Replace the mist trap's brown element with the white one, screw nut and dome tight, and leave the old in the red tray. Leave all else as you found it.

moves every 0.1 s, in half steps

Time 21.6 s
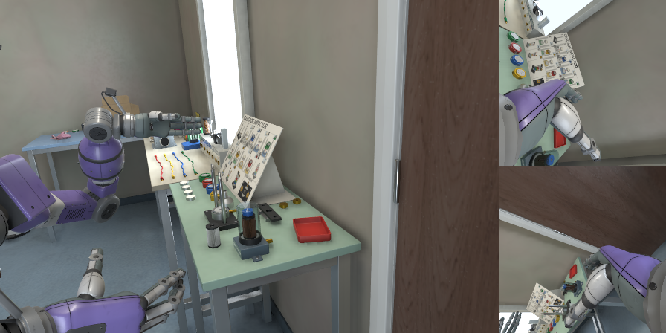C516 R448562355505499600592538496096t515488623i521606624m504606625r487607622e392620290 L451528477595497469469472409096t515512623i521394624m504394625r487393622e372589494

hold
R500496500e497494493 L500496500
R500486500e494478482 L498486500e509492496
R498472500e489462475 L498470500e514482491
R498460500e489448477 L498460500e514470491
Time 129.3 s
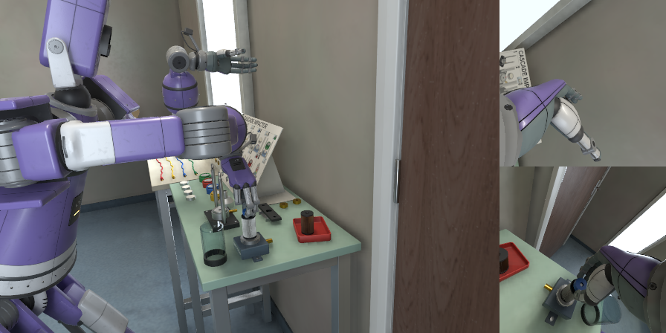C516 R486586453500600500532500405022t515527624i523565625m506565624r490543556e470525405 L495491539595497469470472409096t515512623i521394624m504394625r487393622e428558546

R500500500500486500500t500499500i499502500m500502500e501488494
R500500500502472500500t500499500i500503500m500502500
R498502500502440502500t500496499i500505500m500505500e506500464
R500500500500412500500t500495499m500505500r500498504
R500500500500398500500t500497500m500504501r500497506
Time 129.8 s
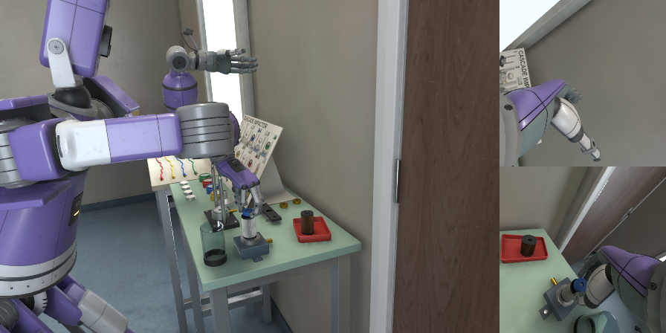C516 R486586453500600500575500434032t515522623i523570625m506570624r490542558e471523399 L495491539595497469469472409096t515512623i521394624m504394625r487393622e428558546

R500500500500396500500i501501501r500497507
R500500500500396500500i501501501r500499505e500470420
R500500500500394500500r500500504
R498500500500396500500e488478407
R500498498502394500500
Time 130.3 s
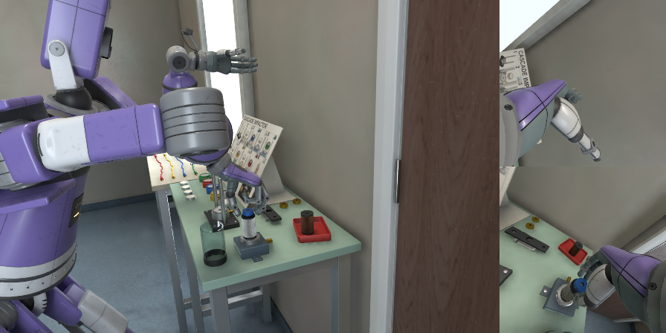C516 R486586453500600499597500526034t515522624i524571626m506571625r490540566e471516377 L495491539595497469469472409096t515512623i521394624m504394625r487393622e428558546

R500500498502396502500e477484413
R500500498500398502500
R502500500502410500500
R502502500502424502500e489476477
R502500500502432502500
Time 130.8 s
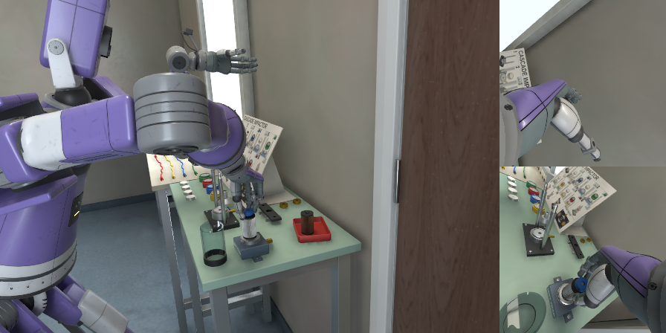C516 R486586453500600499546501589034t515522624i524571626m506571625r490540566e466511362 L495491539595497469470472409096t515512623i521394624m504394625r487393622e428558546

R504498501502438500500
R506498501500438498500e502524492
R502500500500438500500e505570487
R500500500500432500500e507600495
R500502498500416500500
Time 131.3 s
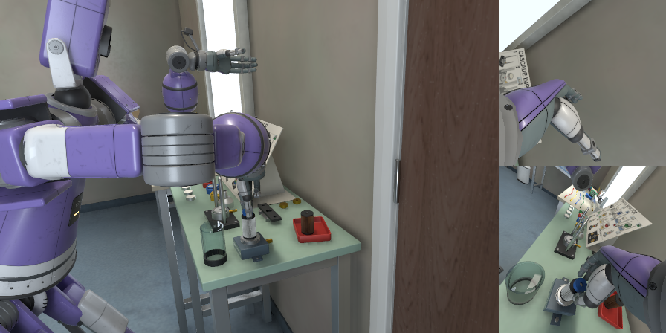C516 R486586453500600500487500599034t515522624i524571626m506571625r490540566e467522361 L495491539595497469470472409096t515512623i521394624m504394625r487393622e428558546

R500502500500402500500
R500498502500394500500
R500500502500394500500
R500500502500394500500e516506602
R500502500498392500500
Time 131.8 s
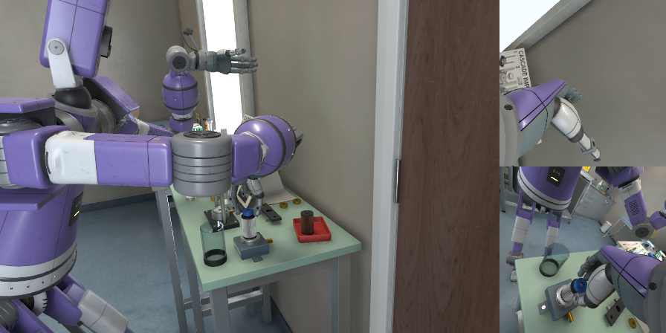C516 R486586453499600501411499546034t515522624i524571626m506571625r490540566e471533381 L495491539595497469470472409096t515512623i521394624m504394625r487393622e428558546

R500500500498392498500e504482610
R500500500498394498500
R502498500499392496500
R502502500497394495500
R502500500497394495500e488480561
